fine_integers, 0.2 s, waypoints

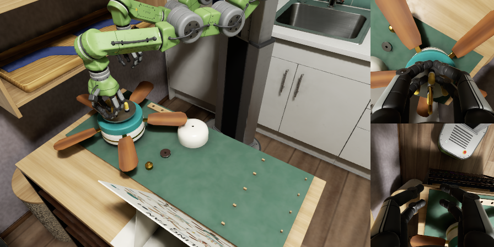R 462 -156 138, 0 0 -100, -45 89 0, 31, tips 18 -24 146, 18 23 146, -18 23 146, -18 -23 146. L 691 141 168, 0 0 -100, 69 -73 0, 0, tips 19 8 146, 18 -6 146, -18 -15 147, -18 13 146. Base. Camera 888 878 786, -41 -59 -69, -81 59 -3
46246,-15567,13786,7271,-30516,-20,3110,1821,-2380,14627,1842,2330,14610,-1842,2311,14611,-1842,-2305,14609,69088,14145,16823,29149,11597,21,0,1880,781,14612,1842,-597,14583,-1842,-1487,14653,-1842,1305,14635,0,0,0

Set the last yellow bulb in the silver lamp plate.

46246,-15577,13784,7273,-30524,-26,3123,1825,-2387,14625,1842,2340,14605,-1842,2279,14619,-1842,-2306,14604,69080,14140,16775,29148,11598,21,1739,1880,1881,14612,1842,-1796,14683,-1842,-1887,14653,-1842,1905,14635,-9,-1,2
